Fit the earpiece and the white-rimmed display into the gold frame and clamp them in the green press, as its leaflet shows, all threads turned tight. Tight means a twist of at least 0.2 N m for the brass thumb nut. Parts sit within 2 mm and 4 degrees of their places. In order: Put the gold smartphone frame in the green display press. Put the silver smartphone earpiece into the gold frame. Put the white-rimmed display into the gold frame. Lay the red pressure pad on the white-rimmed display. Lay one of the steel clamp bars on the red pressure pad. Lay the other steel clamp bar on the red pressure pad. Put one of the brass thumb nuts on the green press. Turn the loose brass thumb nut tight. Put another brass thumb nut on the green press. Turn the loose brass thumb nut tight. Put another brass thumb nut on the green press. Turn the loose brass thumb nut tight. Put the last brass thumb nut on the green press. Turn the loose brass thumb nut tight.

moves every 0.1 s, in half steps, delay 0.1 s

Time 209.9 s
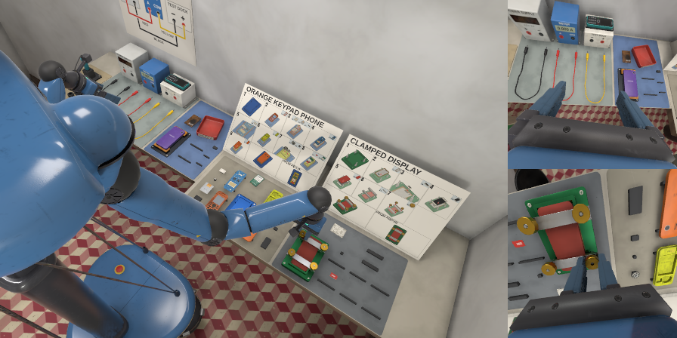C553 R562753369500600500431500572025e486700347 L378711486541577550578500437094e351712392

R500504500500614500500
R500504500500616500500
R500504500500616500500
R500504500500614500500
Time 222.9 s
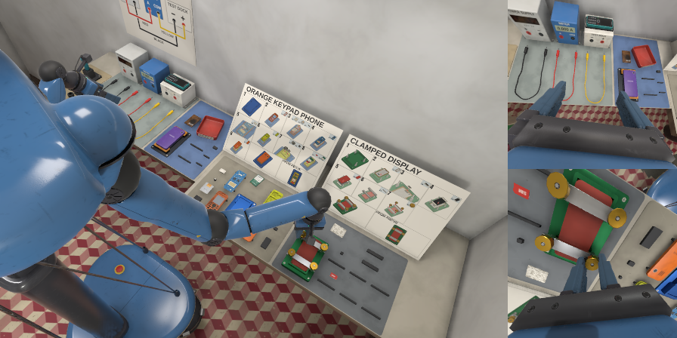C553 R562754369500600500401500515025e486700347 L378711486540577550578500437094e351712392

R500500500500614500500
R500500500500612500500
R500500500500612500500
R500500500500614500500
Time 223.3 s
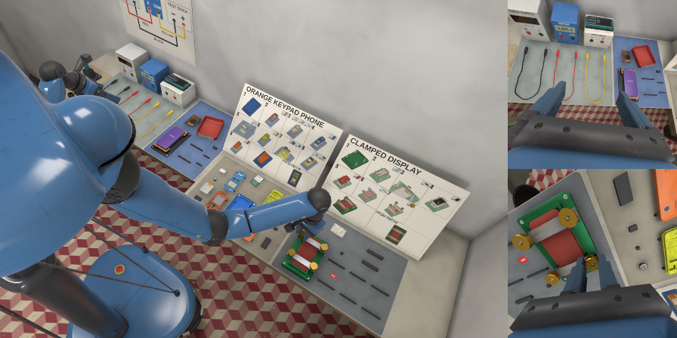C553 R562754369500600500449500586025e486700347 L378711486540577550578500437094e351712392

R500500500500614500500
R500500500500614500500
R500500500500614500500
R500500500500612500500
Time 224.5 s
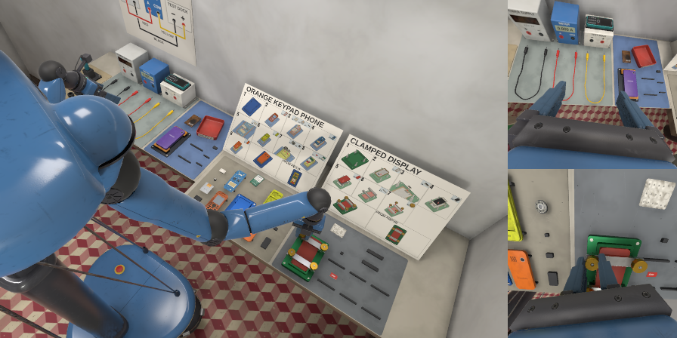C553 R562754369500600500587500450025e485700346 L378711486540577550578500437094e351712392

R500500500500580500507
R500498500500546500500
R500498500500520500500
R500498500500506500500
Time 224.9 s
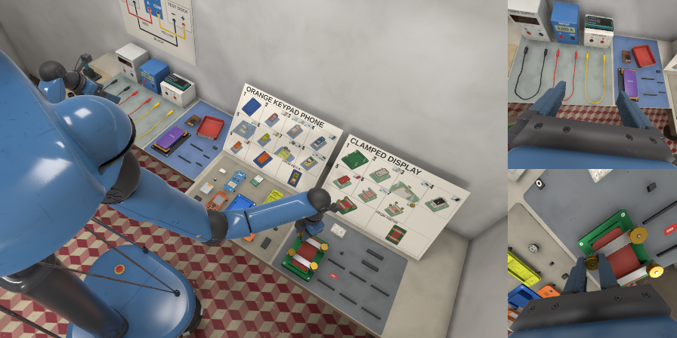C553 R562754369500600500550500414027e485700347 L378711486540577550578500437094e351712392

R500500500
hold
hold
hold
R500498500500452500500
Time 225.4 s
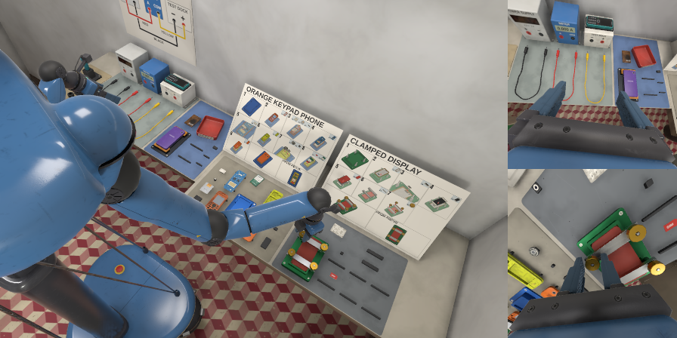C553 R562754369500600500550500413032e486700347 L378711486540577550578500437094e351712392

R500498500500404500500
R500500500500388500500
R500500500500386500500
R500500500500386500500
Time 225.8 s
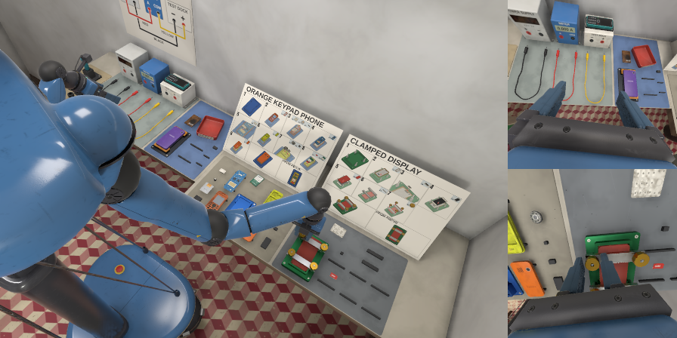C553 R562754369500600500597500476032e486700347 L378711486540577550578500437094e351712392

R500500500500388500500
R498500500500388500500
R498498500500386500500
R500498500500386500500
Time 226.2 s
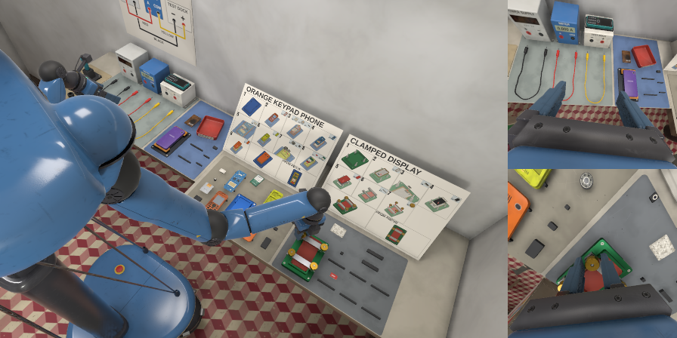C553 R562754369500600500581500559032e485700347 L378711486540577550578500437094e351712392

R500500498500388500500
R500500498498388500500
R500500500498386500500
R500500500500386502500
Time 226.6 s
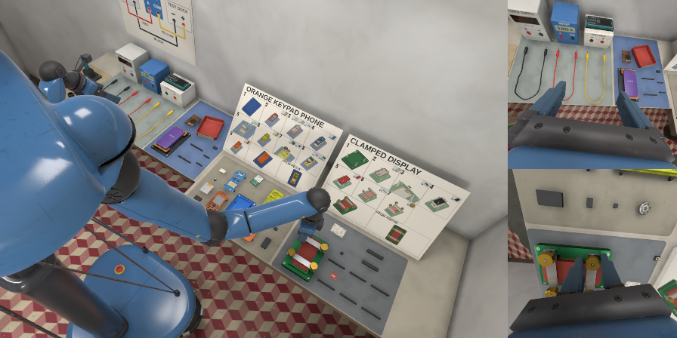C553 R562754369500600500507500600032e485700347 L378711486540577550578500437094e351712392

R500500500500386502500
R500498500500388500500
R500498500500388500500
R500500500500386500500
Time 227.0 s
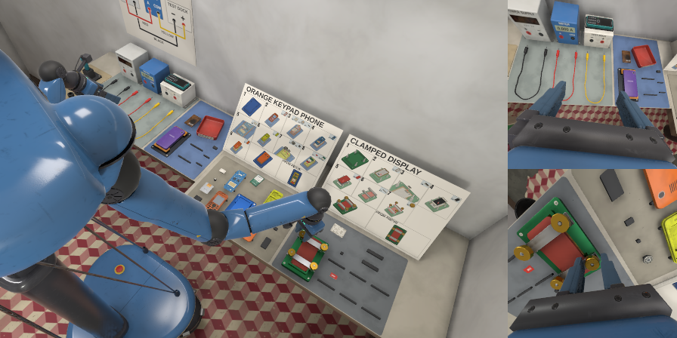C553 R562754369500600500428500569032e486700347 L378711486540577550578500437094e351712392

R500500500500386500500
R500500500500388500500
R500500500500388500500
R500498500500386500500
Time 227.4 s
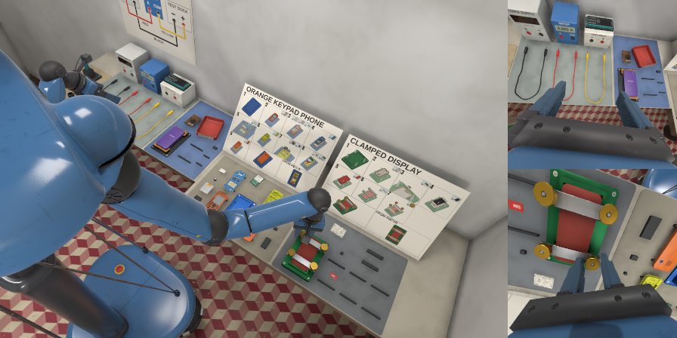C553 R562754369500600500401500488032e486700347 L378711486540577550578500437094e351712392

R500498500500386500500
R500500500500386500500
R500500500500388500500
R500500500500388500500
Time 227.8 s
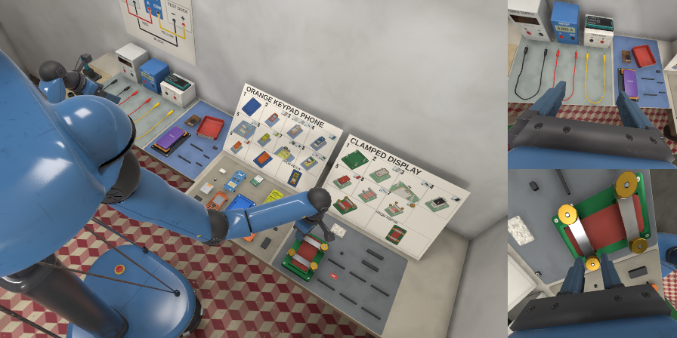C553 R562754369500600500445500416032e486700347 L378711486540577550578500437094e351712392

R500498500500392500480
R500498500500422500500
R500500500502454500500
R498500498502478500500
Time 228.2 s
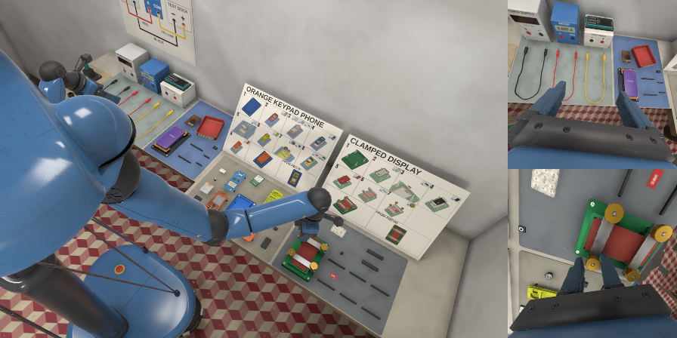C553 R562754369500600500503500400032e486700347 L378711486540577550578500437094e351712392

R498500498500494500500
hold
hold
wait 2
R500500500500548500500
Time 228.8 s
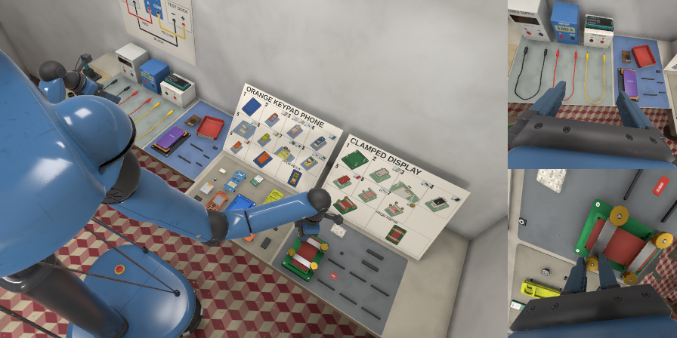C553 R562754369500600500506500400025e485700346 L378711486540577550578500437094e351712392

R500500500500598500500
R500500500500612500500
R500500500500612500500
R500500500500612500500
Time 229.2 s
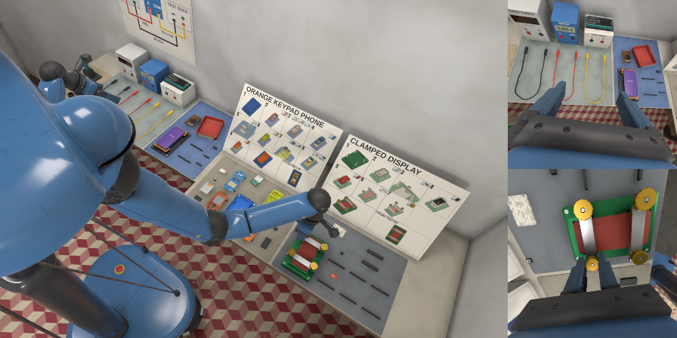C553 R562754369500600500432500426025e485700346 L378711486540577550578500437094e351712392

R500500500500614500500
R500500500500614500500
R500500500500612500500
R500500500500614500500
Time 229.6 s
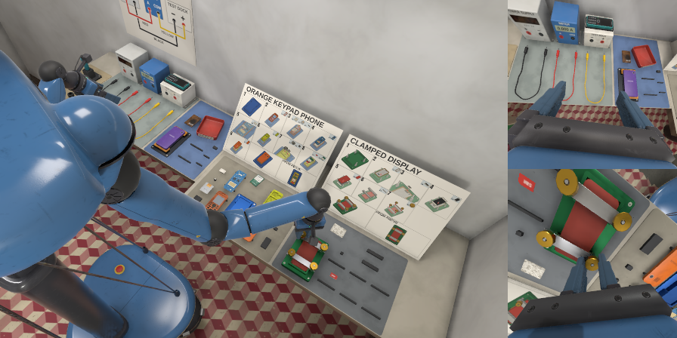C553 R562754369500600500400500505025e485700346 L378711486540577550578500437094e351712392

R500500500500614500500
R500500500500612500500
R500500500500612500500
R500500500500614500500
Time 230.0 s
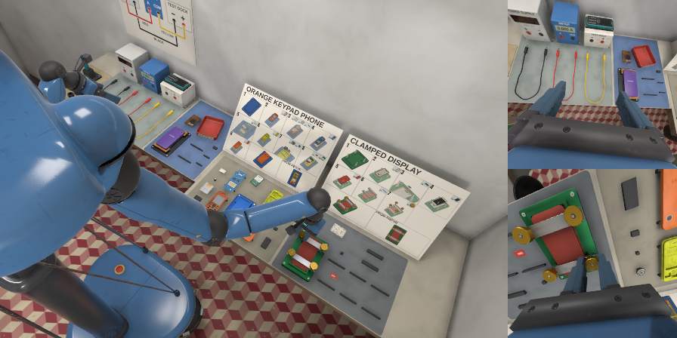C553 R562754369500600500440500580025e485700347 L378711486540577550578500437094e351712392

R500500500500614500500
R500500500500614500500
R500500500500612500500
R500500500500612500500
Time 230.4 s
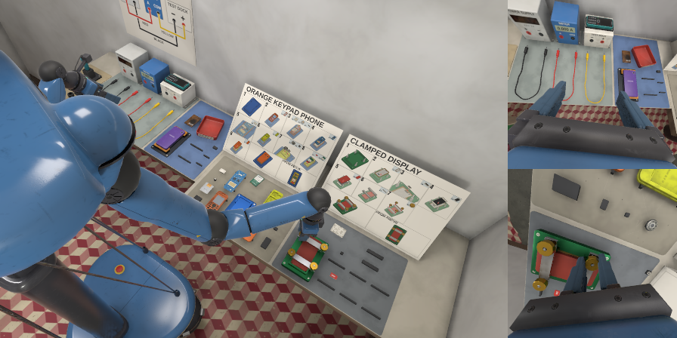C553 R562754369500600500523500597025e486700347 L378711486540577550578500437094e351712392

R500500500500614500500
R500500500500614500500
R500500500500614500500
R500500500500612500500
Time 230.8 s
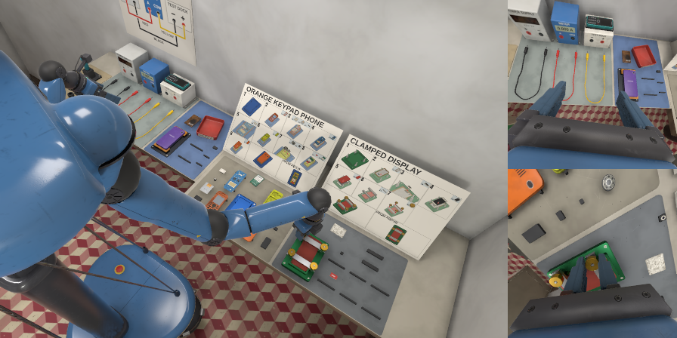C553 R562754369500600500590500544025e486700347 L378711486540577550578500437094e351712392

R500500500500612500500
R500500500500612500500
R500500500500614500500
R500500500500614500500
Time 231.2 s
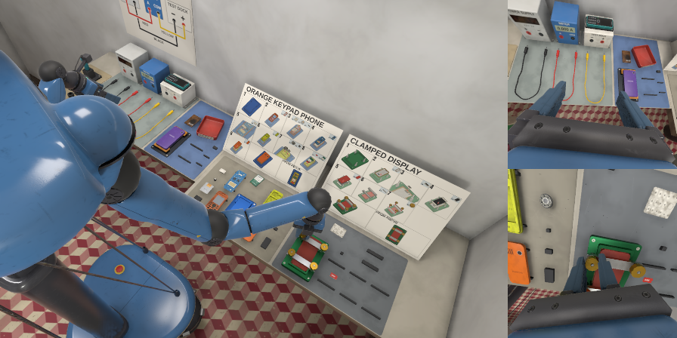C553 R562754369500600500592500460025e486700346 L378711486540577550578500437094e351712392

R500500500500608500510
R500500500500580500507
R500500500500546500500
R500500500500520500500
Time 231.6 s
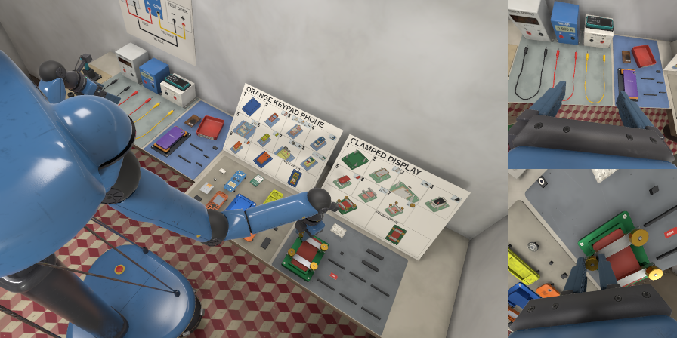C553 R562754369500600500552500414035e486700346 L378711486540577550578500437094e351712392

R500498500500506500500
hold
hold
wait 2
R500500500500452500500
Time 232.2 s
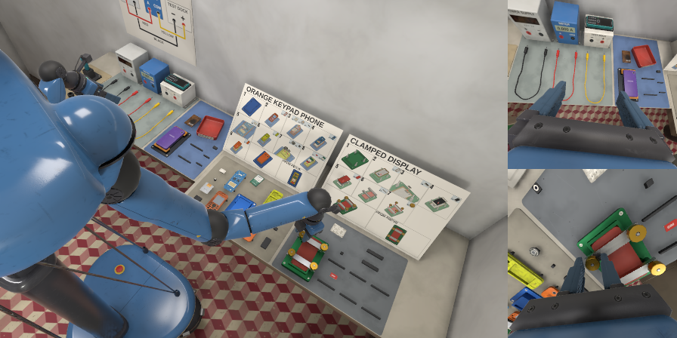C553 R562754369500600500549500413032e486700346 L378711486540577550578500437094e351712392

R500500500500402500500
R500500500500388500500
R498500500500388500500
R498500500500386500500
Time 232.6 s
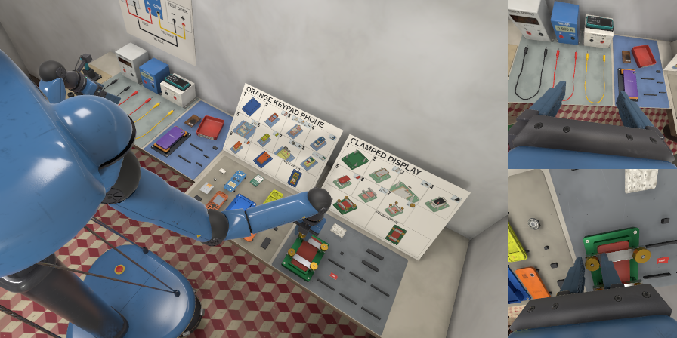C553 R562754369500600500594500465032e486700347 L378711486540577550578500437094e351712392

R500500498500386500500
R500498498500388500500
R500498500500388500500
R500500500500386500500
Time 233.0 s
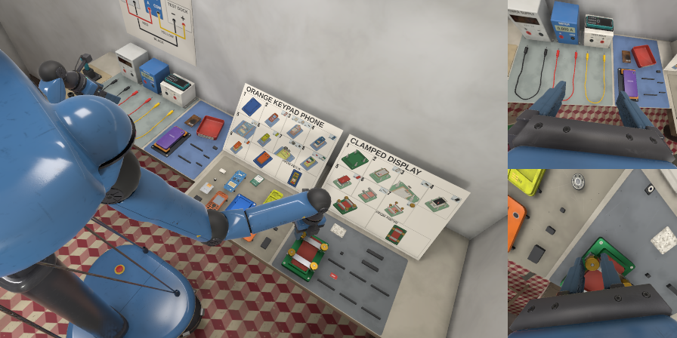C553 R562754369500600500587500549032e486700347 L378711486540577550578500437094e351712392

R500500500500386500500
R500500500500388500500
R500500500500388500500
R500498500500386500500
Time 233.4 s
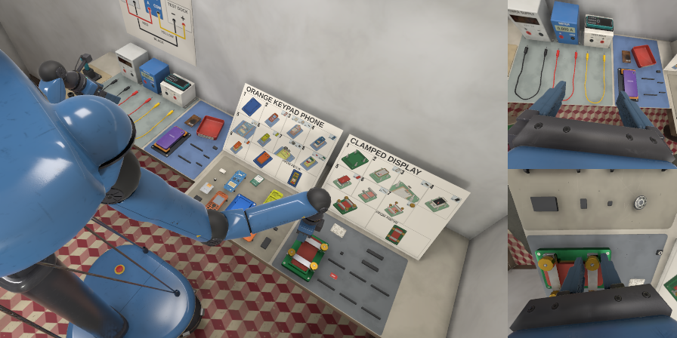C553 R562754369500600500518500598032e485700347 L378711486540577550578500437094e351712392

R500498500500386500500
R500500500500388500500
R500500500500388500500
R500500500500386500500
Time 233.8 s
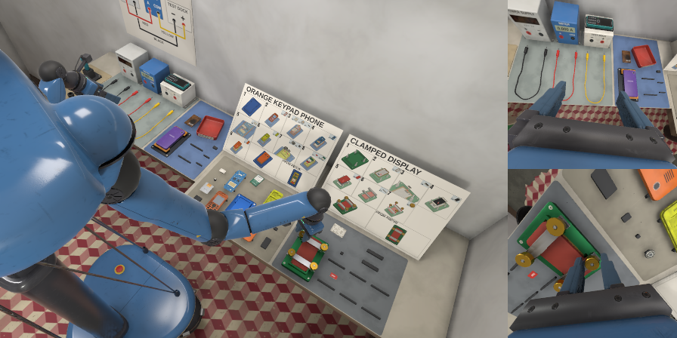C553 R562754369500600500436500577032e485700346 L378711486540577550578500437094e351712392

R500498500500386500500
R500498500500388500500
R500500500500388500500
R500500498500386498500
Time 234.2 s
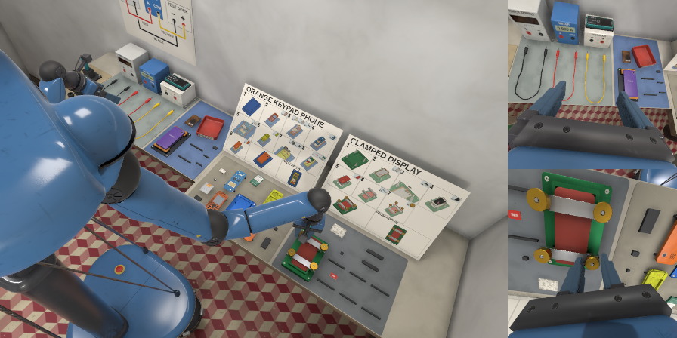C553 R562754369500600500400500499032e486700347 L378711486540577550578500437094e351712392

R500500500500386498500
R500500500500388500500
R500498500500388500500
R500498500500388500500
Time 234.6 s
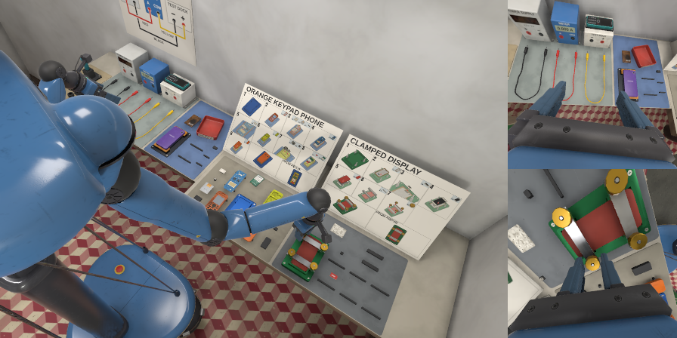C553 R562754369500600500437500423032e486700346 L378711486540577550578500437094e351712392

R500500500500392500481
R500500500500420500500
R500500500500454500500
R498500500500478500500
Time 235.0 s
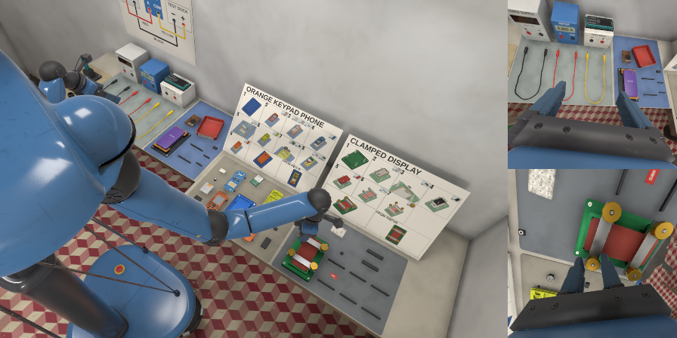C553 R562754369500600500501500400029e486700346 L378711486540577550578500437094e351712392

hold
hold
hold
hold
R500500500500550500500
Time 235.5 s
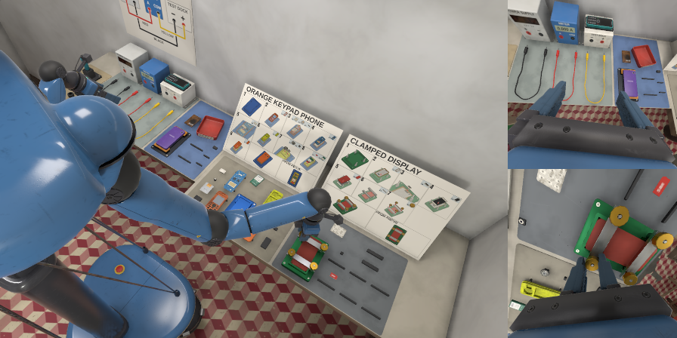C553 R562754369500600500507500400025e486700346 L378711486540577550578500437094e351712392

R500500500500600500500
R500500500500614500500
R500500500500616500500
R500500500500616500500
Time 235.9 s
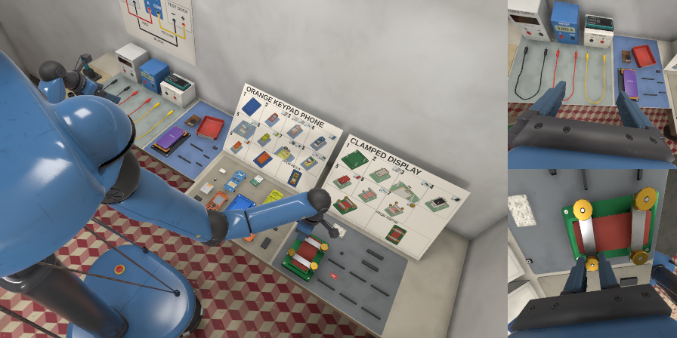C553 R562754369500600500431500428025e485700346 L378711486540577550578500437094e351712392

R500500500500614500500
R500500502500616500500
R500500502500616500500
R500500502500614500500
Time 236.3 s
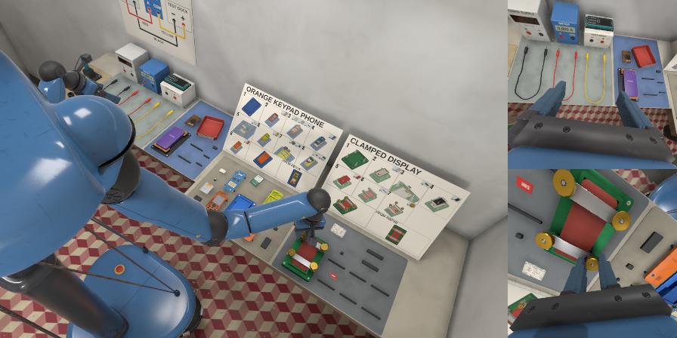C553 R562754369500600500400500508025e485700346 L378711486540577550578500437094e351712392

R500498502500616500500
R500498500500616500500
R500500500500614500500
R500498500500616500500
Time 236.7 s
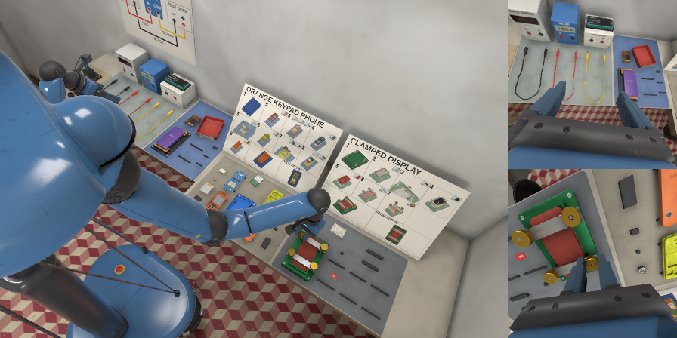C553 R562754369500600500443500582025e485700347 L378711486540577550578500437094e351712392

R500498500500618500500
R500500500500618500500
R500500500500614500500
R500500500500590500500
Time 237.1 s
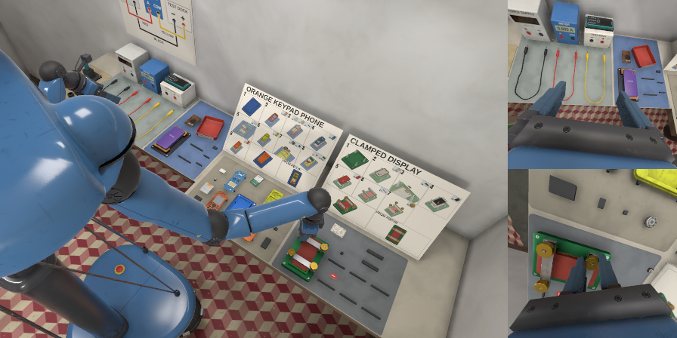C553 R562754369500600500528501596025e486700347 L378711486540577550578500437094e351712392

R500500500500560500500
R500500500500532500500
hold
hold
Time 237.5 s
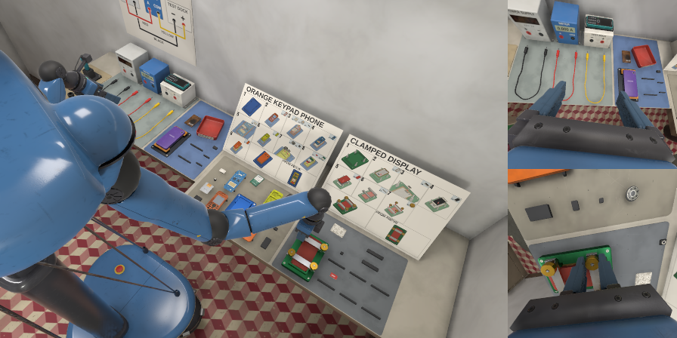C553 R562754369500600500553501585025e486700347 L378711486540577550578500437094e351712392

R498500500500502500510
R498500500500502500509
hold
hold
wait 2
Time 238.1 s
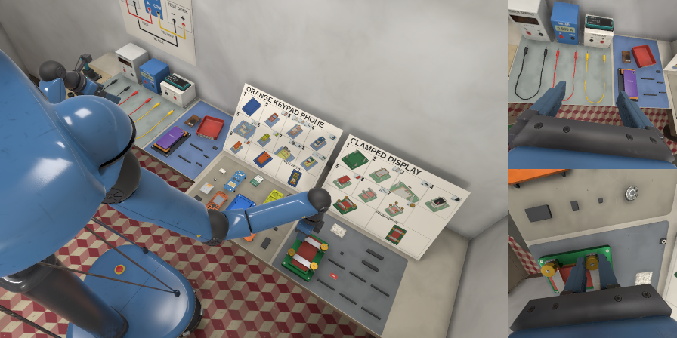C553 R562754369500600500554501584025e486700347 L378711486540577550578500437094e351712392

hold
R500498500
hold
R502488500
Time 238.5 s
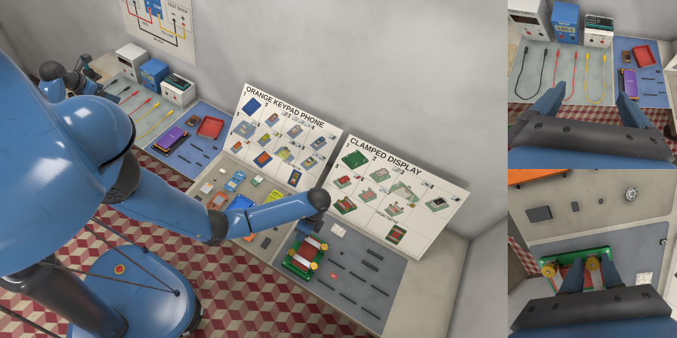C553 R562754369500600500554501584034e486700347 L378711487540577550578500437094e351712392

R498474500500504500511
R487456496502528498500
R474446492502556500523
R468448493511572502500
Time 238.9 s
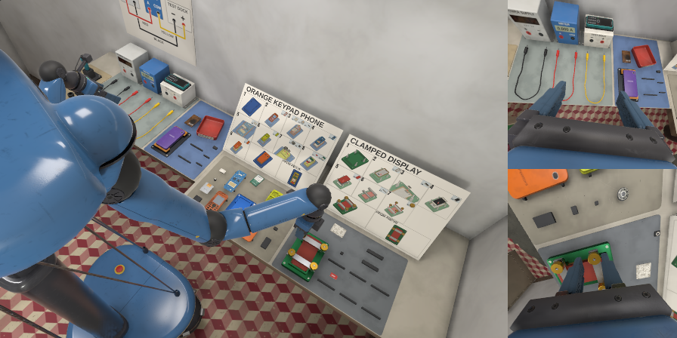C553 R559746368500600500571499571047e484701346 L378711487540577550578500437094e351712392

R465454494519580505519
R463458496530584509500
R465460498540582510504
R467462499546580507500
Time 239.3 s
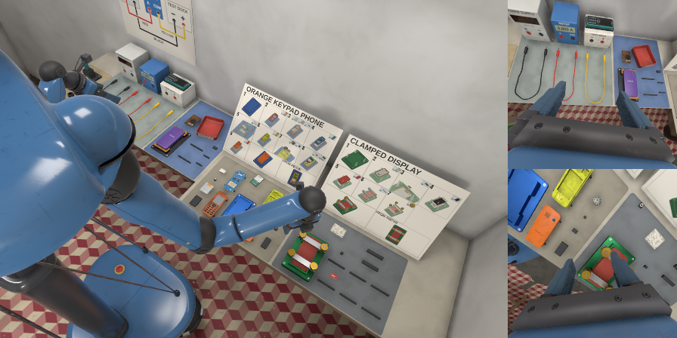C553 R551736368502597522599495514070e476705340 L378711487540577550578500437094e351712392

R469464499547578504500
R471464499544580499500
R473464496539582494500
R476468492529576489500
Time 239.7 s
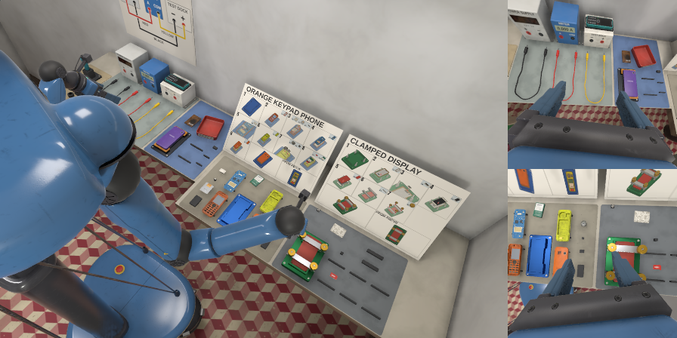C553 R545728367525585546588499453070e458711335 L378711486540577550578500437094e351712392

R480474489518570489500
R486484490511552490500
R491494493505532495500
R495502495502518500500
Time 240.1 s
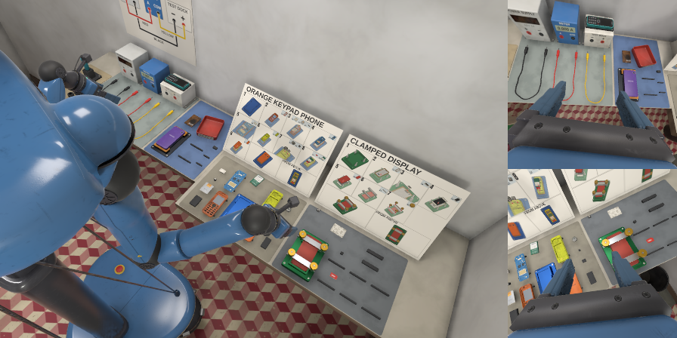C553 R541723365548579539562500422070e442712334 L378711487540577550578500437094e351712392

R500504498
hold
hold
hold
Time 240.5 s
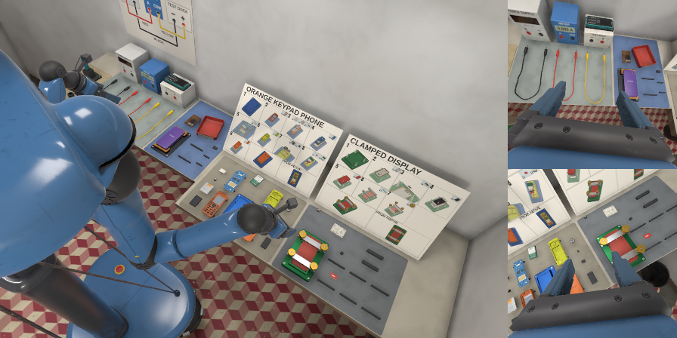C553 R541724365549579537560501420070e441712333 L378711486540577550578500437094e351712392

hold
hold
hold
hold
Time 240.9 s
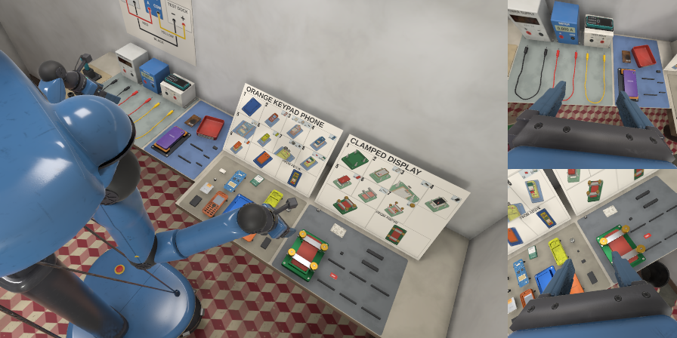C553 R541724365549579537560501420070e441712333 L378711486540577550578500437094e351712392

hold
hold
hold
hold
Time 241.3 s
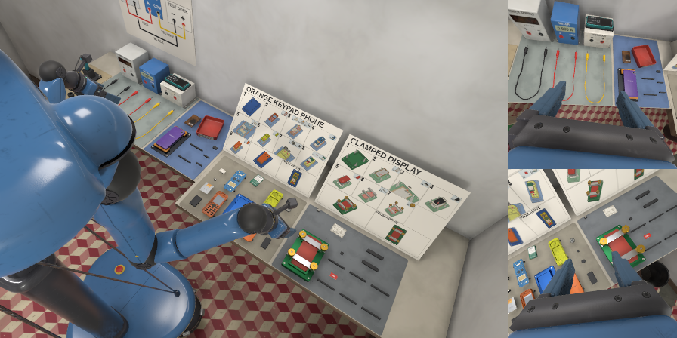C553 R541724365549579537560501420070e441712333 L378711486540577550578500437094e351712392

done
